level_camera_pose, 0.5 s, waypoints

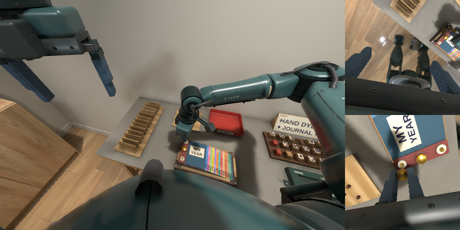R 56 428 275, 0 100 0, -43 0 -90, 19. L -184 133 189, 0 100 0, 99 0 14, 110. Base. Head -8 47. Camera 532, 0 73 69, 100 0 0
R514607319500600500457500410019 L454533297500600500599500514110 B500500500 E500500

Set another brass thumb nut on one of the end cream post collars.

R515611318500600500471500404011
